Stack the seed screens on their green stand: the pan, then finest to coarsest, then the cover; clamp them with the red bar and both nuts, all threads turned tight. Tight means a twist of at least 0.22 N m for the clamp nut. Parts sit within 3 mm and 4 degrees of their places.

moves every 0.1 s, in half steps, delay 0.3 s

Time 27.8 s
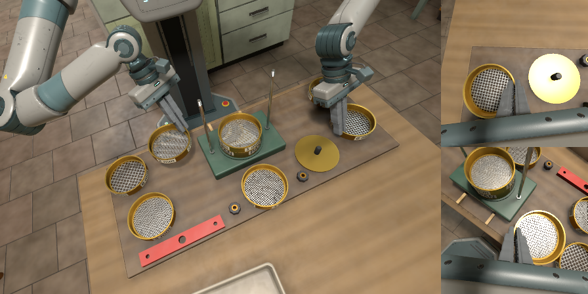C558 R459639355531592476438500421005e361603347 L574654351524591467418500442004e601569444

R593476570500496500500e634436477
R604490549500494500500
R612500523
R612506489501496498500
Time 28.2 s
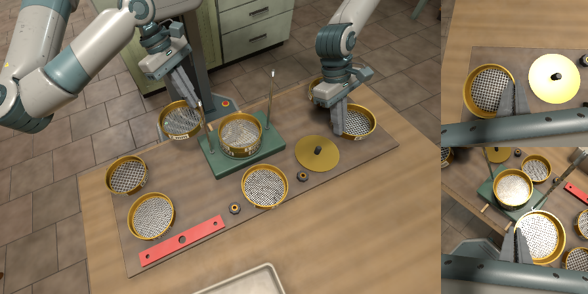C558 R471627366531592476440500420005e381588338 L574654351524591467418500442004e601569443

R607508464499496497500
R591510447499496497500
R576510442
R556512451498498499500
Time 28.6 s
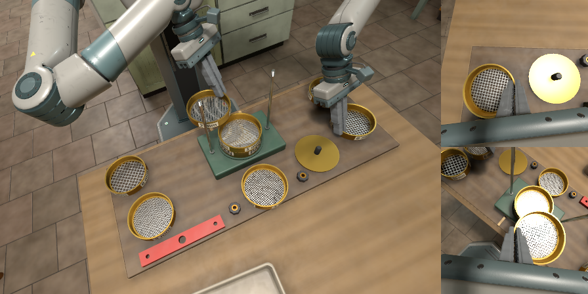C558 R491627371531592478442500418005e403584338 L574654352524591467418500442004e601569444

R537510462498498499500
R519506479
hold
hold
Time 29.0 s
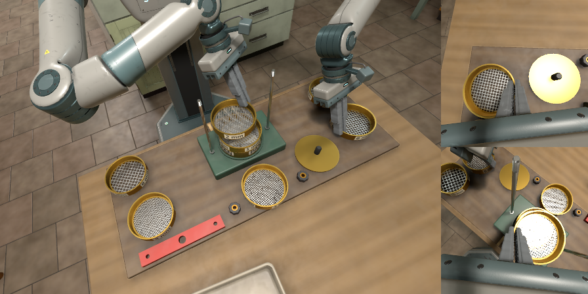C558 R506629362532592479444500417005e410584339 L574654352524591467418500442004e601569443

hold
R496508499498500499500
R496518499
R497524501
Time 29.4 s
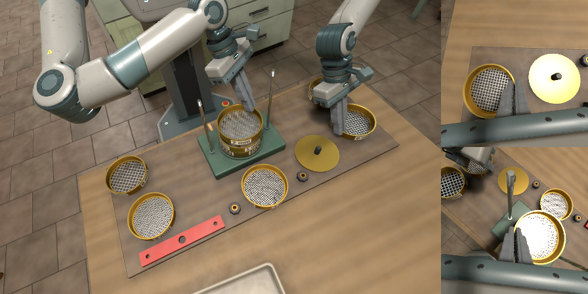C558 R509630359533592479445500417005e411584340 L574654352524591467418500442004e601569444

R497518501
R497510501
hold
hold
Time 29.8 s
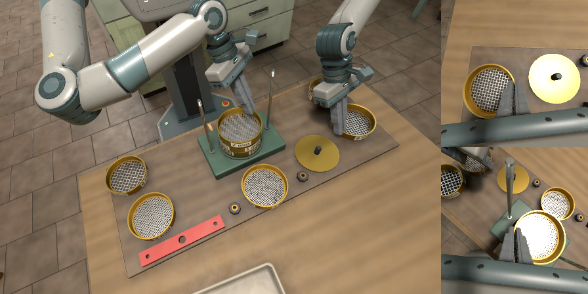C558 R508633359533592478445500417005e410586340 L574654352524591467418500442004e601569444

R499500502500500500522
hold
hold
hold
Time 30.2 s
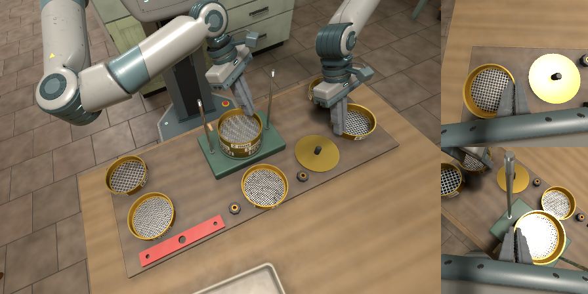C558 R508634359533592478445500417010e410587340 L574654352524591467418500442004e601569444

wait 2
R494478501
R487458501498502499500
R456452498498506499500
R419460493500512500500
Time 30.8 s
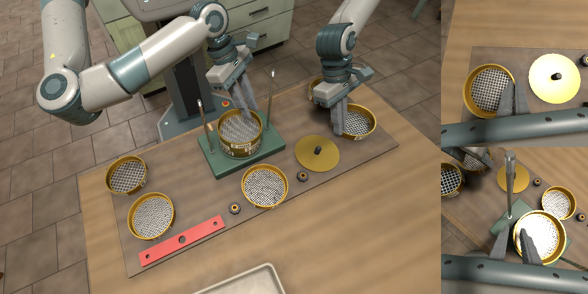C558 R508634359533592478445500417027e410587340 L574654352524591467418500442004e601569444

R387474484500518500500e408488483
R372484476500522500500e390492486
R369494467500522500500e381496492
R371500457502522501500
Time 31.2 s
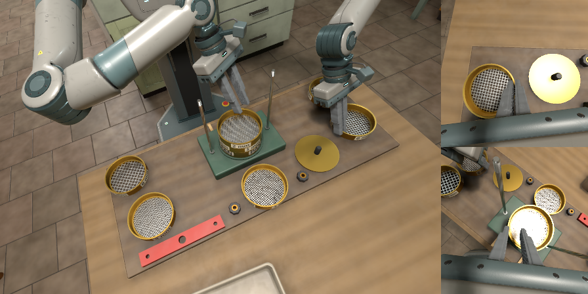C558 R500627358532592476441500419027e406584338 L574654352524591466418500442004e601569443

R377510439502522501500
R387516424499522502500
R404526409497522501500
R419532397497522501500
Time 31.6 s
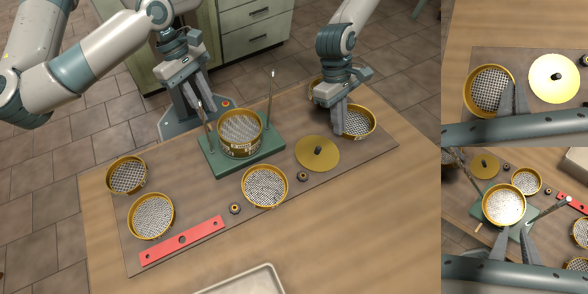C558 R477626352529592472431500428027e385583337 L574654352524591467418500442004e601569444

R436538386498522499500e422506521
R449542381498522499500
R460546378498522499500
R468550381497520498500
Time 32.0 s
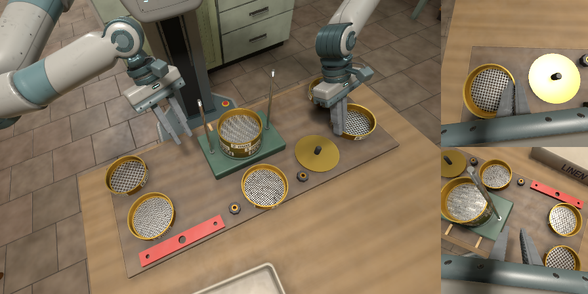C558 R461631335525591468421500438027e364584340 L574654352524591467418500442004e601569444

R475546388497520498500
R481544404497518498500
R489536426497514498500
R493528448497510498500
